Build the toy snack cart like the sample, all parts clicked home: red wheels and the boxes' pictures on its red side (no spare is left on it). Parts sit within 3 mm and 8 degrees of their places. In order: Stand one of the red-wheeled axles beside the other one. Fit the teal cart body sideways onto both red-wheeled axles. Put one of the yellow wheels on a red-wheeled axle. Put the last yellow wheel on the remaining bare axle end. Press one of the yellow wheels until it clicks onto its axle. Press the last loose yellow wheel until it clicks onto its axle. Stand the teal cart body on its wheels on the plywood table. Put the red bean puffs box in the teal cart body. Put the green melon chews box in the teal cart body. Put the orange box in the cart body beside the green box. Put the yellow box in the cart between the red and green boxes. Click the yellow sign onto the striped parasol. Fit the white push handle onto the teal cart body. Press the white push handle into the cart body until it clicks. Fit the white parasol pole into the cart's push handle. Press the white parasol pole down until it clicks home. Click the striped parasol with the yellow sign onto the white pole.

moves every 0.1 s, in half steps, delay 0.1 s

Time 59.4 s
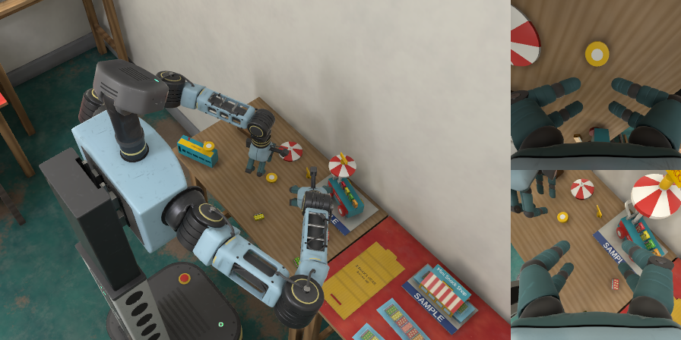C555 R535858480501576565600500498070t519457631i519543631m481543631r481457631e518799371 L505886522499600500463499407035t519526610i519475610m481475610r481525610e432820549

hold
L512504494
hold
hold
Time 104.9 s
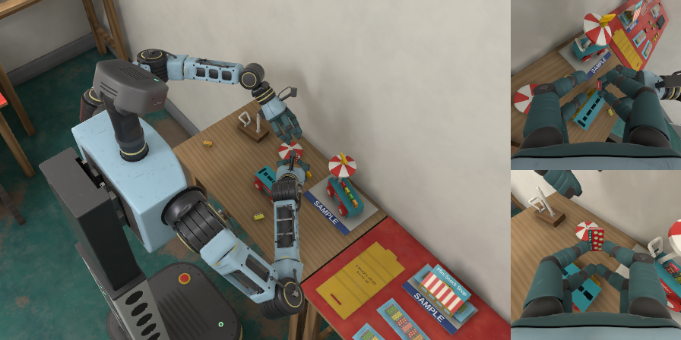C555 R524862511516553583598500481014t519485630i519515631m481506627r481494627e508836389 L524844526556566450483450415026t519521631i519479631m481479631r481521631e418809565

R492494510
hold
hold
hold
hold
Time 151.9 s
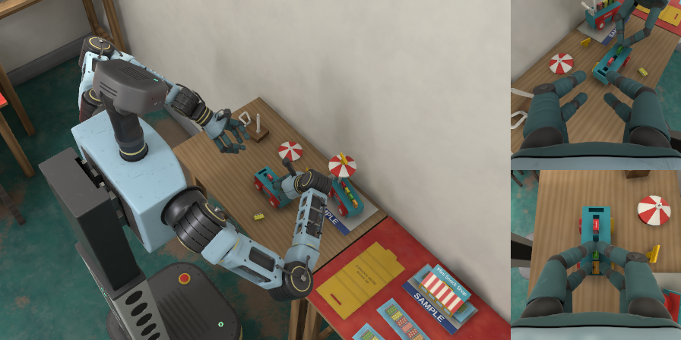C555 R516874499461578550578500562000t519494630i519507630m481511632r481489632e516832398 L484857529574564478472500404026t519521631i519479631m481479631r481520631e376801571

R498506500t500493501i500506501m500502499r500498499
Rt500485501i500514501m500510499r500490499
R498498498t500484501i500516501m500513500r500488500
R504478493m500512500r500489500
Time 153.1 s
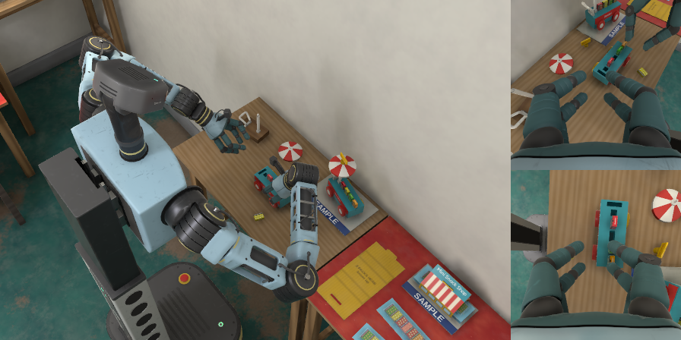C555 R509871491472590533573498568031t518476631i519524631m481525631r481476631e519827397 L484858529574564478472500404026t519521631i519479631m481479631r481520631e376801571

R434532467468484468500
R434532467468484468500
R434532467468484468500
R436532467468486468500
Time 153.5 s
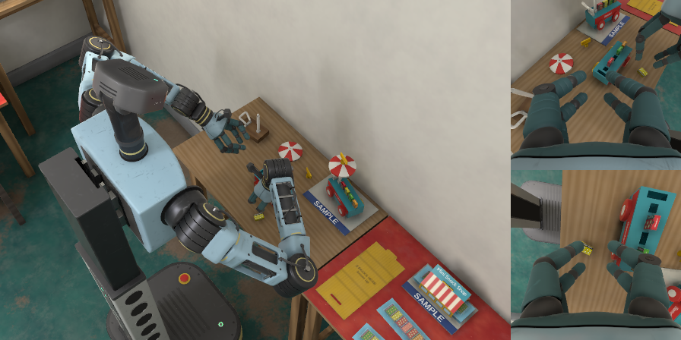C555 R499876486487598514566498575031t518476631i519524631m481525631r481476631e518829403 L484857529574564478472500404026t519521631i519479631m481479631r481520631e376801571

R438532467472478469500
R454522475481444475500
R474512486491404486500
R489504493495374495500
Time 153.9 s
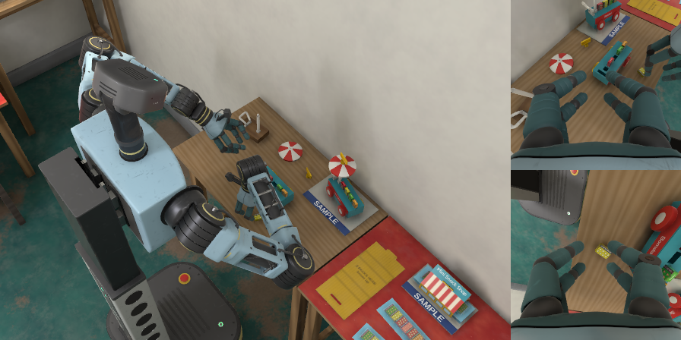C555 R491881482500600501544499590031t518476631i519524631m481525631r481476631e518831410 L484857529574564478472500404026t519521631i519479631m481479631r481520631e376801571

R498500498498360500500
R500498498500356500500
R500498498500354500500
R498498498500354500500
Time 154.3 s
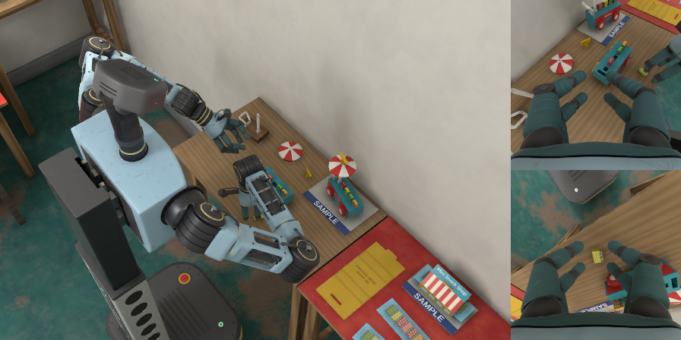C555 R491881481500600500458500591031t518476631i519524631m481525631r481476631e521826411 L484858529574564478472500404026t519521631i519479631m481479631r481520631e376801571

R498500498500354500500e524462512
R500500498500354500500
R500500498500354502500
R500498500500354500500
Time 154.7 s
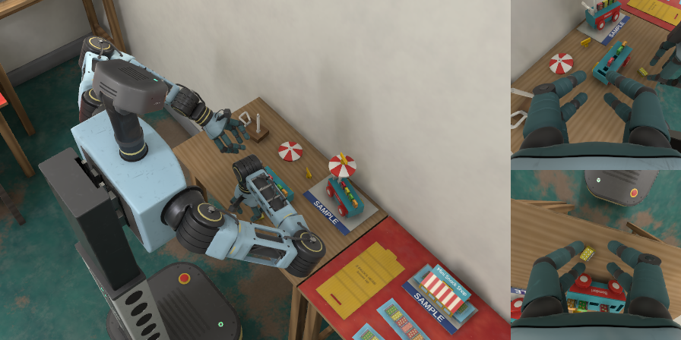C555 R491881481500600500409500541031t518476631i519524631m481525631r481476631e525821413 L484858529574564478472500404026t519521631i519479631m481479631r481520631e376802571

R498498498500354500500
R498498500500354500500
R498498498500354500500
R500500498500354500500
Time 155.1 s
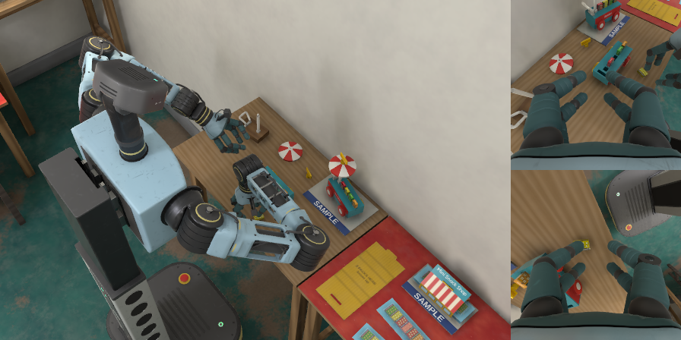C555 R490881481500600500408500461031t518476631i519524631m481525631r481476631e527816415 L484857529574564478472500404026t519521631i519479631m481479631r481520631e376802571

R500500498500352500500
R500500498500352500500
R500498500500352500500
R498498498500354500500
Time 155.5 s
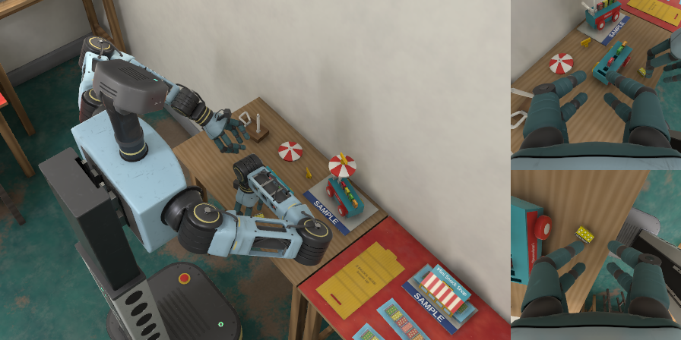C555 R491881481500600500466500406031t518476631i519524631m481525631r481476631e529812417 L484858529574564478472500404026t519521631i519479631m481479631r481520631e376802571

R498498498500362500500e509468514
R498498498500400500500
R498498498500442500500
hold
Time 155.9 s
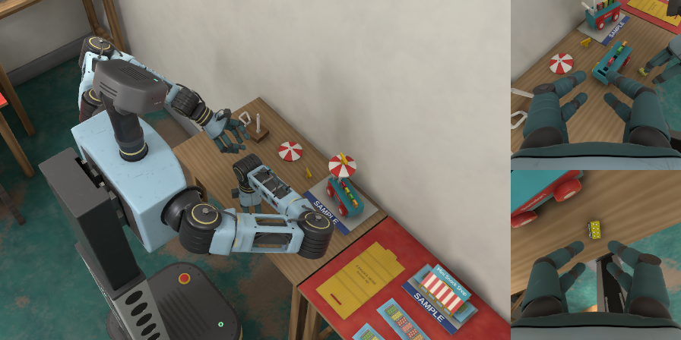C555 R491881481500600499527500404031t518476631i519524631m481525631r481476631e530808418 L484858529574564478472500404026t519521631i519479631m481479631r481520631e376801571

hold
hold
hold
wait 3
R500518498
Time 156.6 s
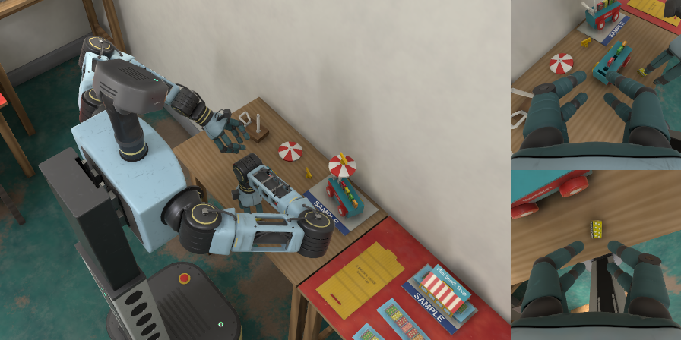C555 R490881481500600500530500405031t518476631i519524631m481525631r481476631e530808419 L484858529574564478472500404026t519521631i519479631m481479631r481520631e376801571

R500536498
R500546498
R500546498
R500540498
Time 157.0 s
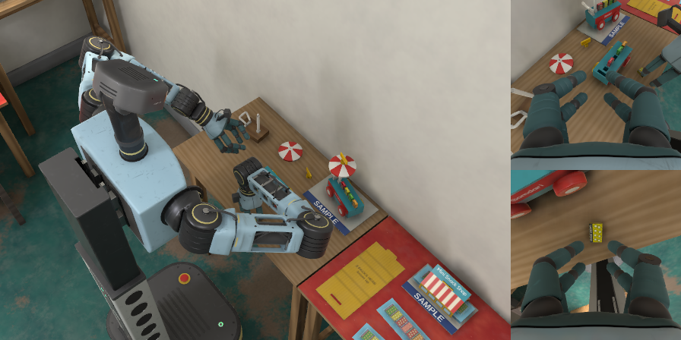C555 R491887481500600499530499405031t518476631i519524631m481525631r481476631e529810419 L484858529574564478472500404026t519521631i519479631m481479631r481520631e376801571

R500536498
R498526498
hold
hold
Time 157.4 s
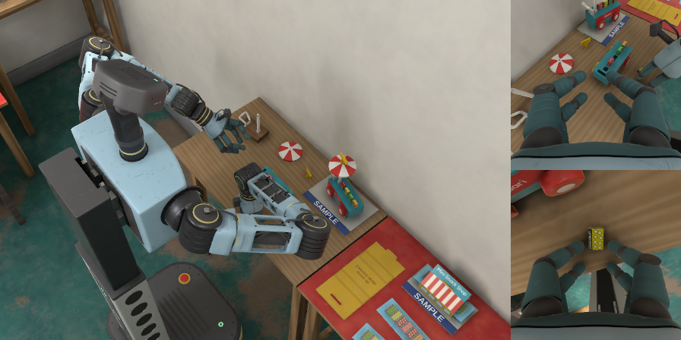C555 R491892481500600499530499405031t518476631i519524631m481525631r481476631e528812419 L484857529574564478472500404026t519521631i519479631m481479631r481520631e376801571

hold
hold
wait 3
Rt500511500i500489500m500488500r500512500 L533488499488494506500
Rt500504499i500494499m500494499r500506499 L566478500475488511500
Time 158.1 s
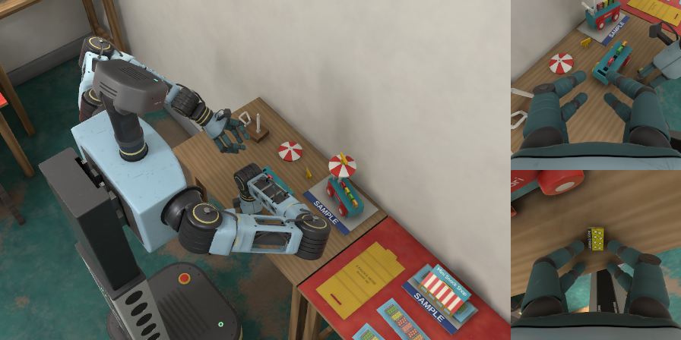C555 R491892481500600500530500405028t518478632i519523631m481523631r481477631e528812419 L485857529574564478473498404026t519521631i519479631m481479631r481520631e377802571

Rt500509497i500487496m500487496r500513496 L592470500464482514500
Rt500513495i500480492m500481492r500520492 L602468501460480515500e601494508
Rt500514495i500480492m500481492r500519492 L605466499460480515500
Ri500482493m500486495 L605464499458480515500
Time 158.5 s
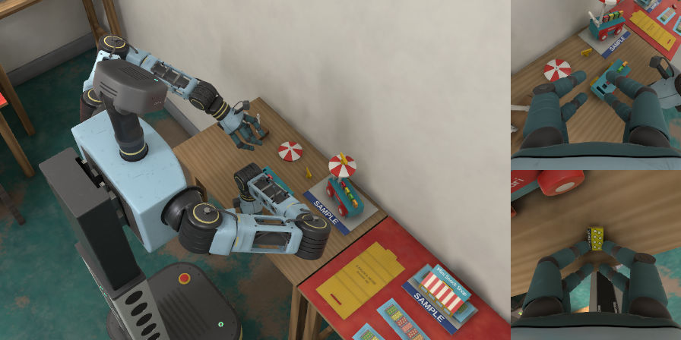C555 R491892481500600499530500405014t518485630i519515630m481506627r481494627e528813419 L500853529570565471483476404026t519521631i519479631m481479631r481520631e392801573

Rm500492497r500507497 L605464499458480515500
L604466501458478515500
L604466501460478515500
L598468500462480516500
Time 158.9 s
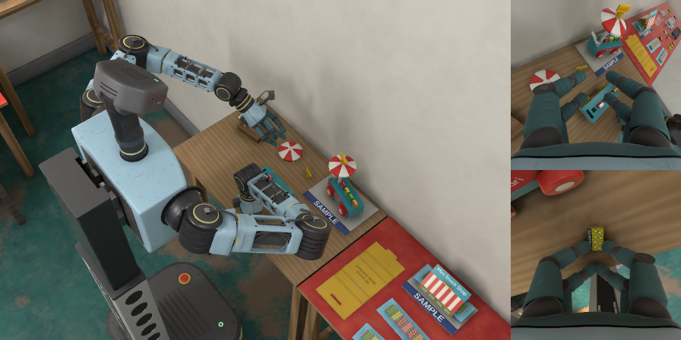C555 R491892481500600500530500405014t518485630i519515630m481506627r481494627e528813419 L520847529567564463499451413026t519521631i519479631m481479631r481520631e407802571

L572476500471486510500
R498494500
R498474500 L513494499
R498454500500506500500
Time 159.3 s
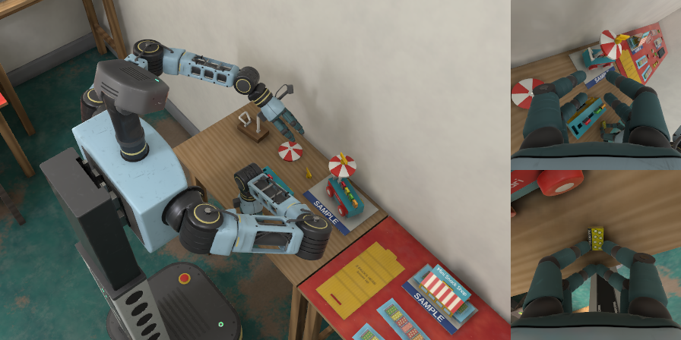C555 R491890481500600500530500405014t518485630i519515630m481506627r481494627e528812419 L527844529567563460505443418026t519521631i519479631m481479631r481520631e415803568

R498458500500544500500 L498498500500498500500
R500474498500588500500 L498500500
R500490498500624500500
R500496498500640500500
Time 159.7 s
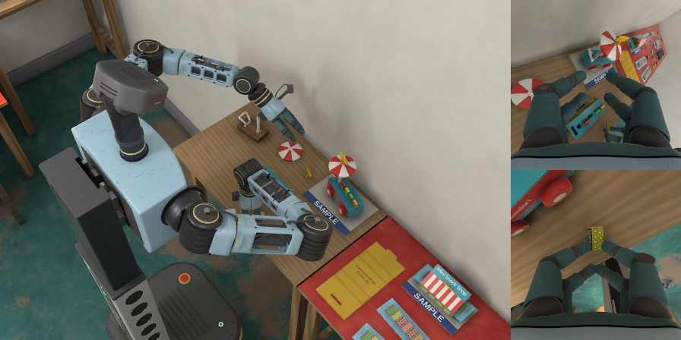C555 R491886481500600500493500400014t518485630i519515630m481506627r481494627e529812417 L527844529567563460505442418026t519521631i519479631m481479631r481520631e415803568

R498498500500644500500
R498500500500646500500
R498500500500646500500
R498500498500648500500
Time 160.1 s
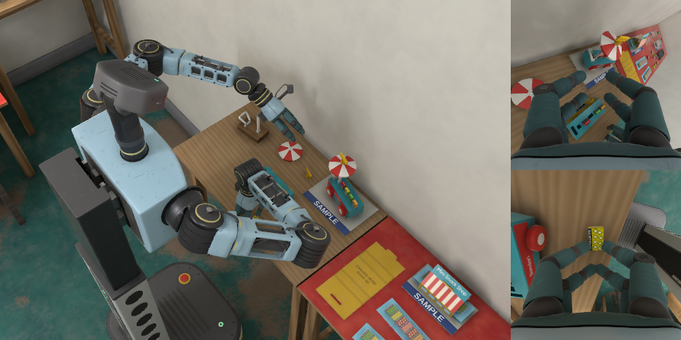C555 R491885481500600500423500436014t518485630i519515630m481506627r481494627e527817415 L527845529567563460505443418026t519521631i519479631m481479631r481520631e415803568

R498500498500648500500 L498498498
R498500498500646500500e486526491
R498500500500646500500
R498498500500646500500
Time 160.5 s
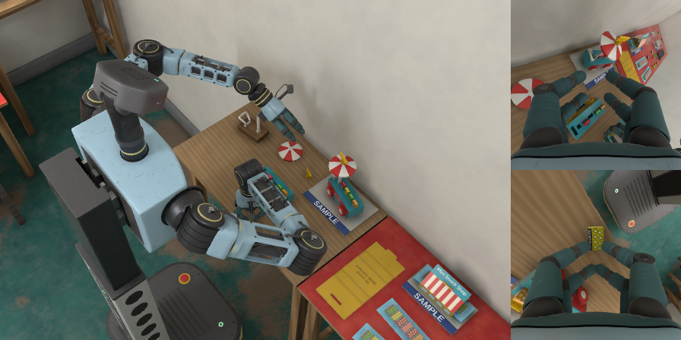C555 R491886481500600500401500513014t518485630i519515630m481506627r481494627e524822413 L527844529567563460505443418026t519521631i519479631m481479631r481520631e415803568

R498500500500646500500
R498500498500646500500
R498500498500646500500
R498500498500648500500
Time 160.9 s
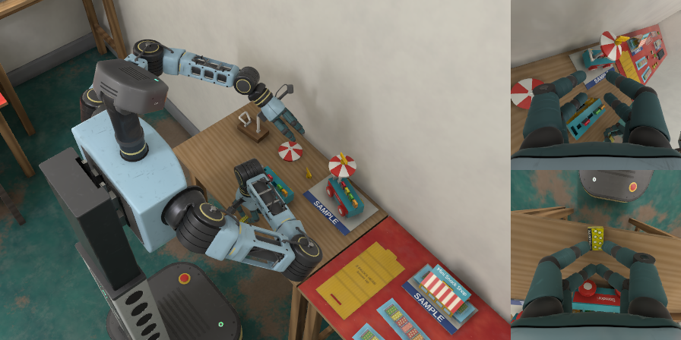C555 R491886481500600500441500581014t518485630i519515630m481506627r481494627e521827411 L527844529567563460505443418026t519521631i519479631m481479631r481520631e415803568

R498498500500648500500
R498500500500648500500e477530493
R498500500500646500500
R500500500500646500500
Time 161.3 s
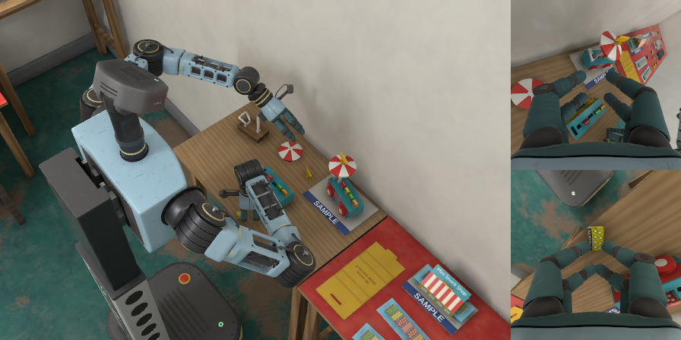C555 R491886481500600500520500598014t518485630i519515630m481506627r481494627e517832409 L527844529567563460505443418026t519521631i519479631m481479631r481520631e415803568

R500498498500646500500
R500494500502640500500
R510472508511608505500
R523448517525570508500
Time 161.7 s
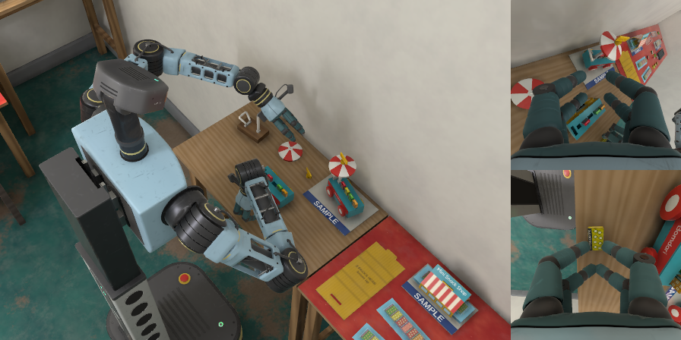C555 R492883482499600503585499553014t518485630i519515630m481506627r481494627e512838408 L527844529567563460505443418026t519521631i519479631m481479631r481520631e415803568

R534428524535540508500
R537418527539526507500
R537416529541520507500
R536416531543518508500
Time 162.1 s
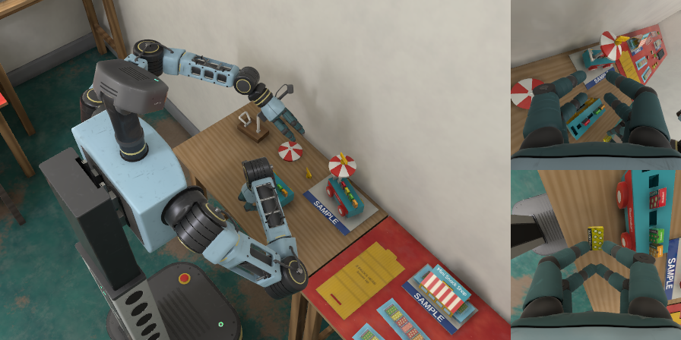C555 R497872486497598522592494538014t518485630i519515630m481506627r481494627e513835401 L527844529567563460505443418026t519521631i519479631m481479631r481520631e415803568

R541426536543518508500
R546438539543518508500e506482464
R557460548543518510500e501488469
R563480555542518512500
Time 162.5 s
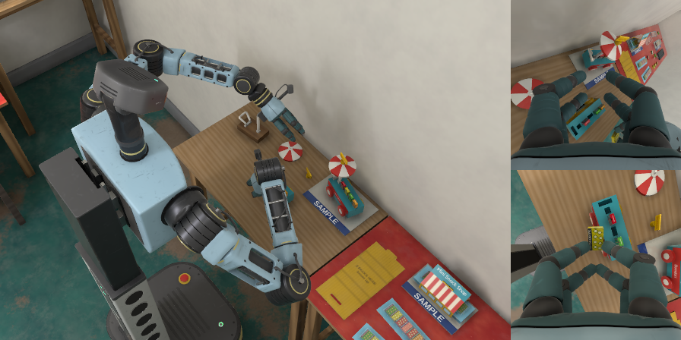C555 R504862493496589545596491527014t518485630i519515630m481506627r481494627e514833395 L527844529567563460505443418026t519521631i519479631m481479631r481520631e415803568

R570494561542516514500
R572500561542516514500
R574500562544516514500
R574502564544516516500
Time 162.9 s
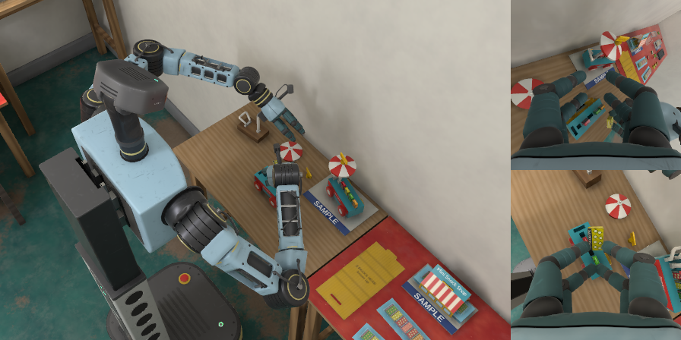C555 R516861504494576564599494516014t518485630i519515630m481506627r481494627e512834394 L527844529567563460505443418026t519521631i519479631m481479631r481520631e415803568

R574502564544516516500
R568504561542516514500
R550502542531512509500
R528502523
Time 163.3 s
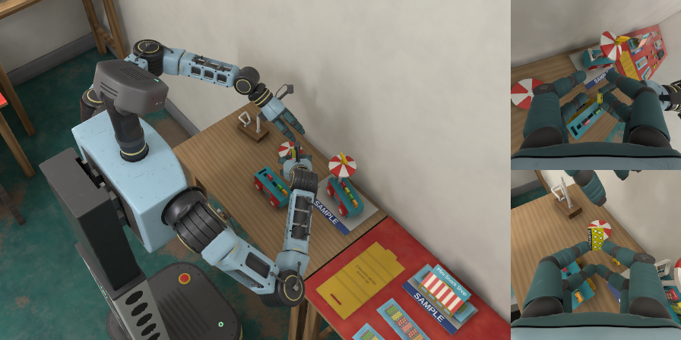C555 R528861514494559581600500507014t518485630i519515630m481506627r481494627e510837396 L527845529567563460505443418026t519521631i519479631m481479631r481520631e415803568

hold
hold
hold
hold
hold
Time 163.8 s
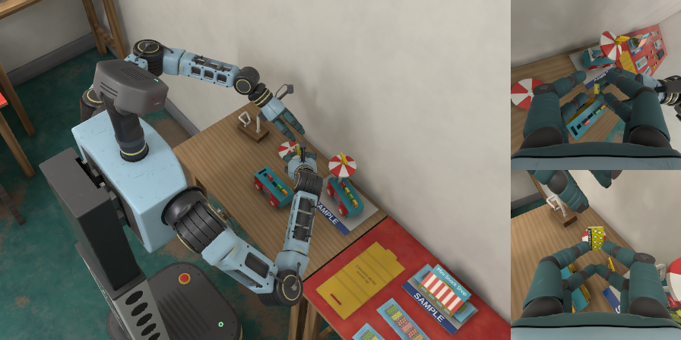C555 R529861515495557582600500506014t518485630i519515630m481506627r481494627e509838397 L527844529567563460505443418026t519521631i519479631m481479631r481520631e415803568

hold
R496498501
hold
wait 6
L506516493492500498500
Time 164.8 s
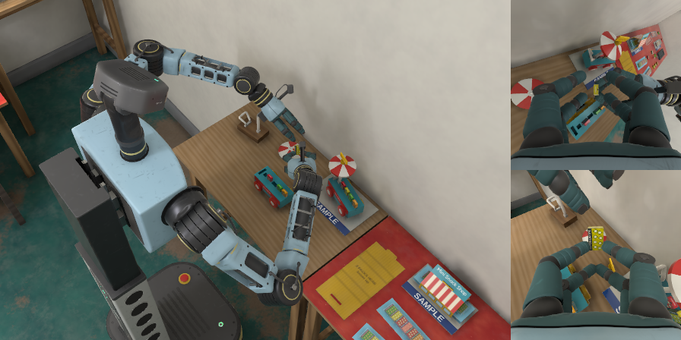C555 R529861515495557582600500506014t518485630i519515630m481506627r481494627e509838397 L527844529567563460505443418026t519521631i519479631m481479631r481520631e415803568

L515532487484500498500
L521542480484500498500
L522538476
L515524481
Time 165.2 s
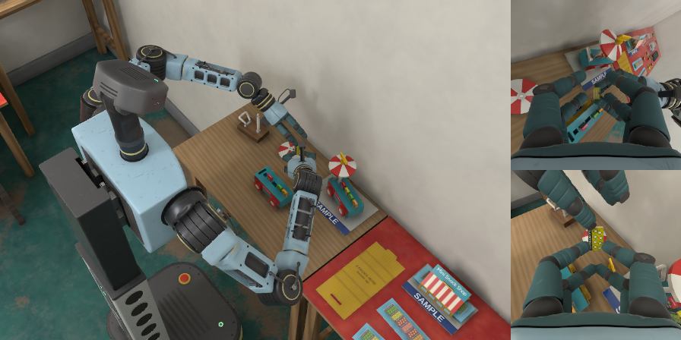C555 R529861515495558582600500506014t518485630i519515630m481506627r481494627e509838397 L530850527567559456505437423026t519521631i519479631m481479631r481520631e418808565

hold
L499504496
Rt500511497i500481492
hold
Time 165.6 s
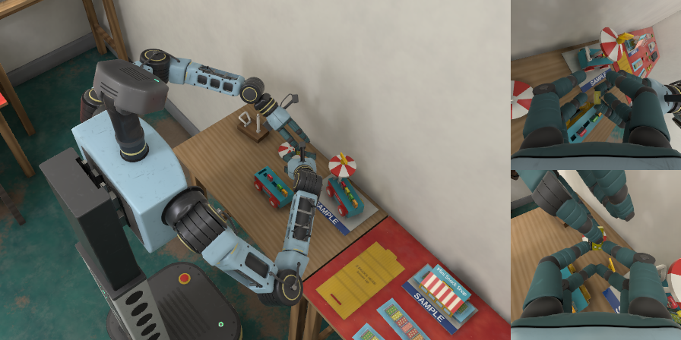C555 R529861515495557582600500506014t518485630i519515630m481506627r481494627e509838397 L531852525567559455505436423026t519521631i519479631m481479631r481520631e419809565

hold
L498498500
hold
L498496500
hold
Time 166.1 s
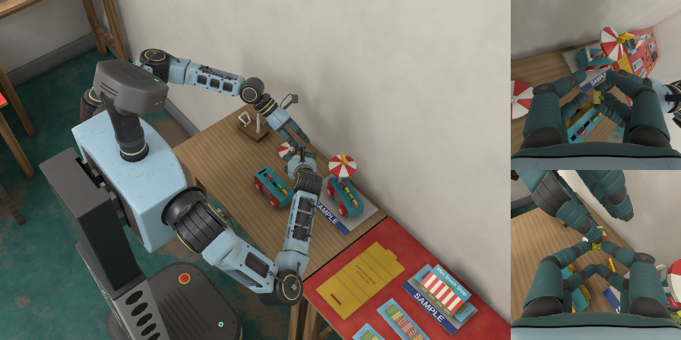C555 R529861515495557582600500506014t518485631i519515630m481506627r481494627e509838397 L531852525567559455505436423026t519521631i519479631m481479631r481520631e419809565

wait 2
Lt500495500i500505500m500504500r500496500
hold
Lt500495500m500504500
Lt500495500i500505500m500504500r500496500
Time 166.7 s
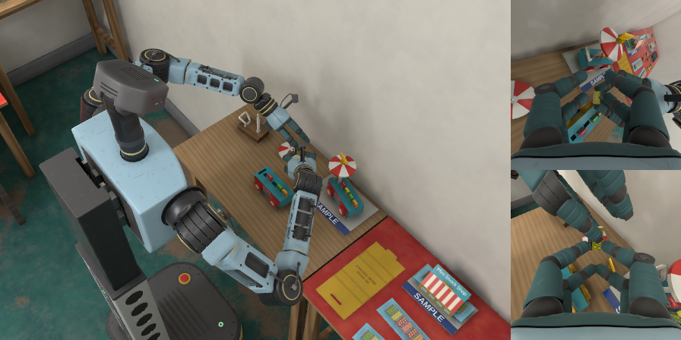C555 R529861515495557582600500506014t518485631i519515630m481506627r481494627e509838397 L531851525567559455505436423018t519517631i519483631m481482631r481518631e419809565

Lt500495500i500505500m500504500r500496500
Lt500495500i500505500m500504500
Lt500495500i500505500m500504500r500496500
Lt500495500i500505500m500504500r500496500
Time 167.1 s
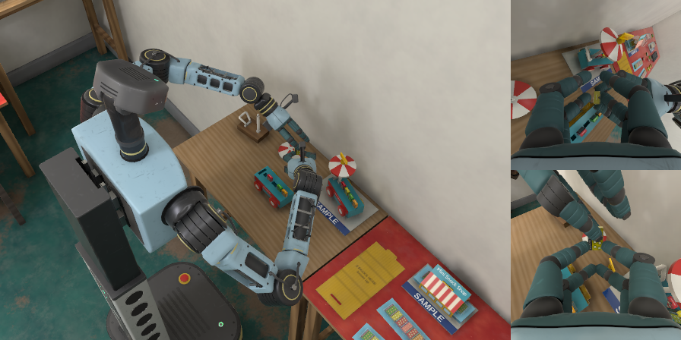C555 R529861515495557582600500506014t518485631i519515630m481506627r481494627e509838397 L531851525567559455505436423007t519511631i519488631m481486631r481514631e419809565

Lt500495500i500505500m500504500r500496500
Lt500495500i500505500m500504500r500501500
Lt500498500i500503500m500501500r500499500
Lt500497499i500505498m500505498r500494498
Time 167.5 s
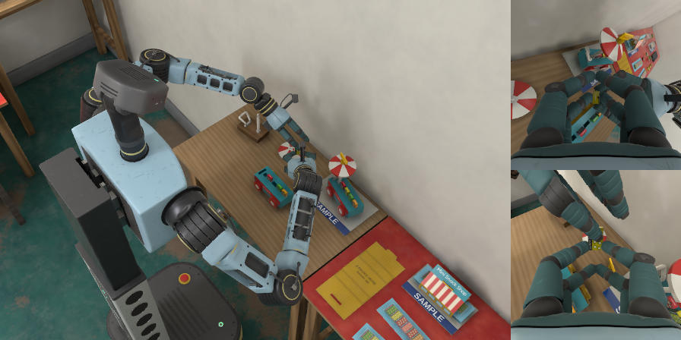C555 R529861515495557582600500506014t518485631i519515630m481506627r481494627e509838397 L531851525567559455505436423000t519506631i519492631m481489631r481513631e419809565

Lt500498498
Li500504497r500494498
Li500503498
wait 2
R497498497t500506498i500491497m500496499r500504499
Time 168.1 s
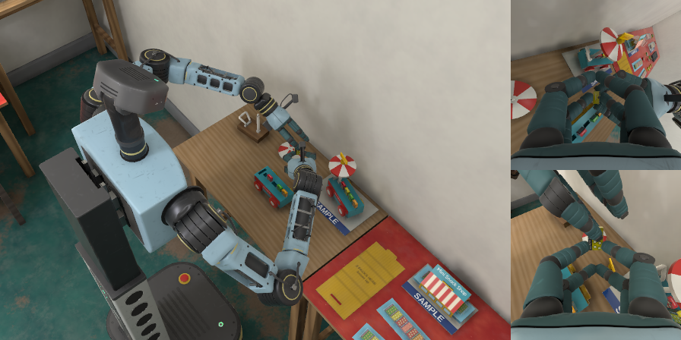C555 R529861515495557582600500506014t518485631i519515630m481506627r481494627e509838397 L531851525567559455505436423000t519506630i519493630m481490631r481512631e419809565

Rt501500500i500499500m500501500r500501500
R497498495t500498500i500502500m500502500r500498500
R499496494t500496500i500504500m500504500r500496500
R501490480t500492500i500508500m500510501r500489501
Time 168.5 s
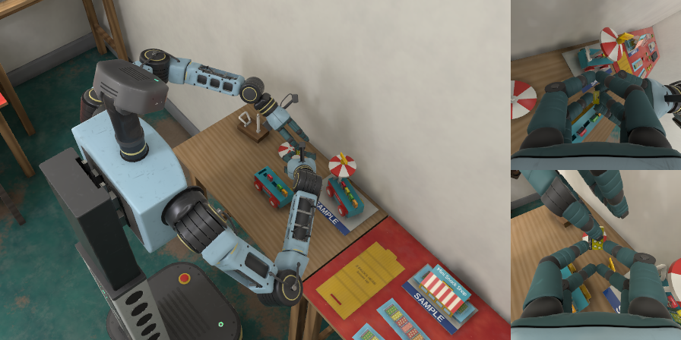C555 R528861515495557582600500506019t519482631i519518631m481508627r481492628e509838397 L531851525567559455505436423000t519506630i519493630m481490631r481512631e419809565

R500484465t500492500i500509500m500512503r500487503
R501478451t500495500i500504500m500512503r500488503
R501476449t500499500m500509502r500492502
R500482463r500495501
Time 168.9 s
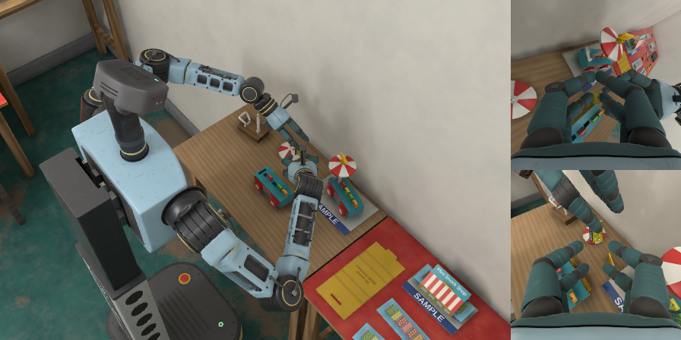C555 R529858508495557582600500506033t519475631i519524631m481520630r481479630e510835390 L531851525567559455505436423000t519506630i519493630m481490631r481512631e419809565

hold
Rm500502501
hold
Rr500499500
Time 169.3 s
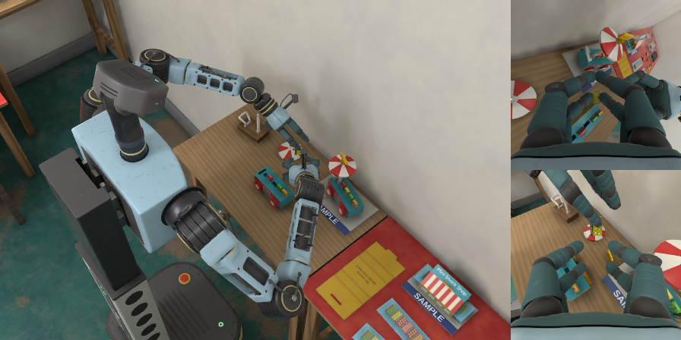C555 R529857506495557582600500506032t519476631i519524631m481524631r481477631e510834388 L531851525567559455505436423000t519506630i519493630m481490631r481512631e419809565

L496498499
hold
hold
R500498498
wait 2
R498500498
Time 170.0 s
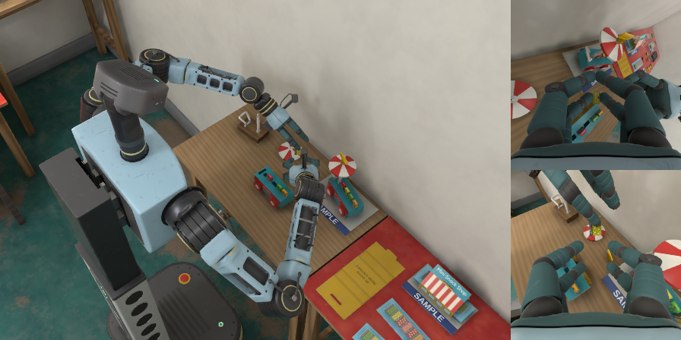C555 R529857506495557582600500506032t519476631i519524631m481524631r481476631e510834388 L531851525567559455505436423000t519506630i519493630m481490631r481512631e419809565

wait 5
R498498500
hold
hold
R498500465486504499500 L490506492510510494500e498498502
R497500430471510500500 L481512483520520486500
R498502401459514499500 L475518476529526482500
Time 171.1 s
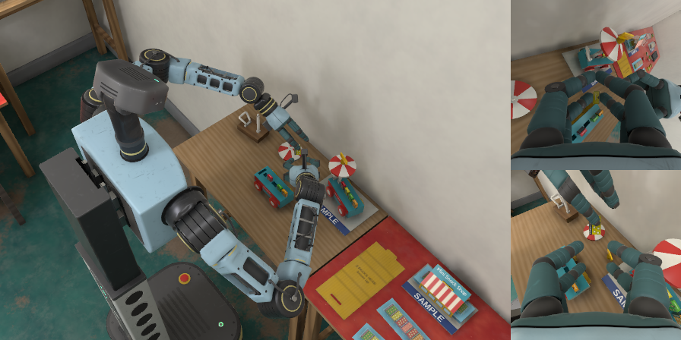C555 R529857503496560580600500505032t519476631i519524631m481524631r481476631e510832385 L530852525567559455502438422000t519506630i519493630m481490631r481512631e418809565

R497502397457514499500 L471520473531528480500
R499500424467510499500 L469520473531530480500
R498502456 L471520473531530480500
R498500483 L471520473531530480500
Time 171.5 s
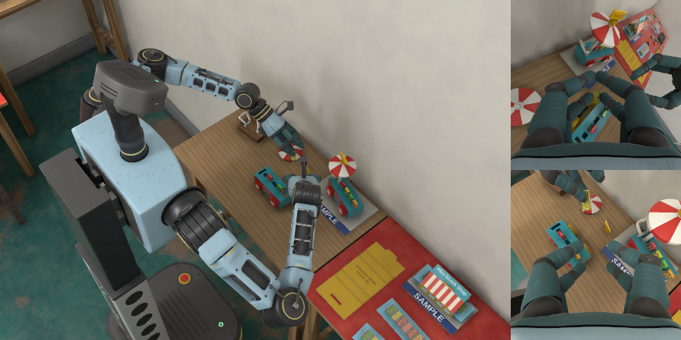C555 R529858488501575566600500498031t519476631i519524631m481524631r481476631e511824378 L526855521567559455483453413000t519506630i519493630m481490631r481512631e416810566

L471520475531530480500
R498498498498500500500 L471522473531530480500
L471522473531530480500
L471520473531530480500
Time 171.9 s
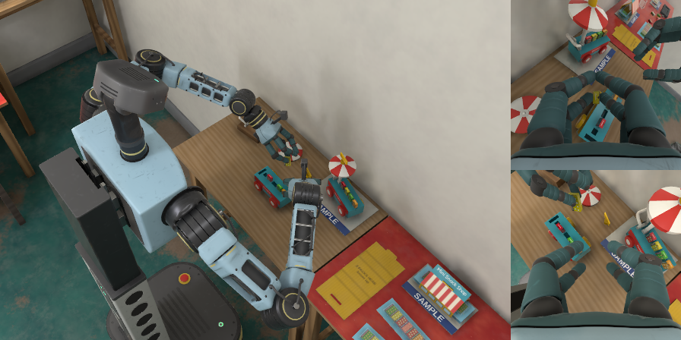C555 R529858487502577564600500498031t519476631i519524631m481524631r481476631e512824377 L521859516566560454462474411000t519506630i519493630m481489631r481512631e414811566

L471520473531530480500
L469520473529530480500e493500503
L471520473530530478500
L471520473530530478500
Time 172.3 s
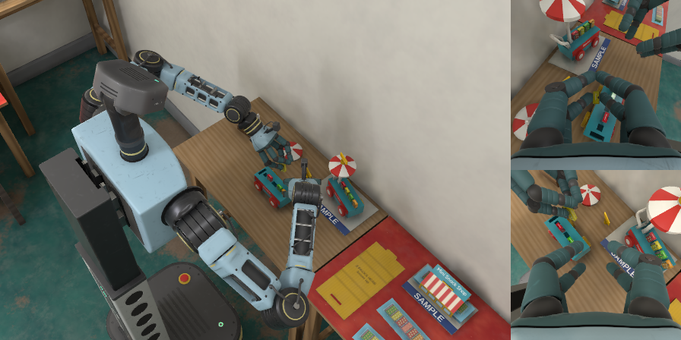C555 R529858487502577564600500498031t519476631i519524631m481524631r481476631e512824378 L517862512565560454447492415000t519506630i519493630m481489631r481512631e412811566

L471520473531530480500
L469522473531530480500
L471520473531530480500
L471520473529530480500
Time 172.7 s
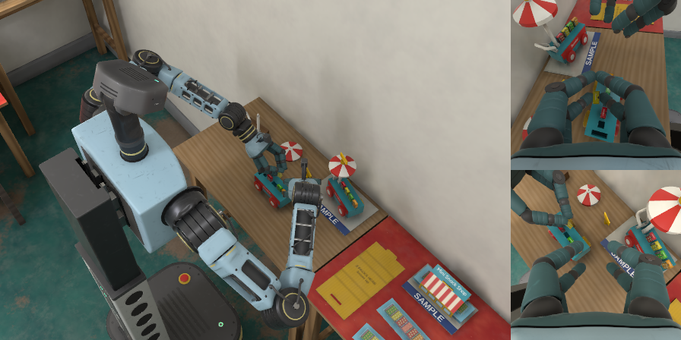C555 R529858487502577564600500498031t519476631i519524631m481524631r481476631e512824378 L513866508564561453434513426000t519506630i519493630m481489631r481512631e411812567

L473520473529530482500
L480514481520522486500
L486508489512512492500
hold
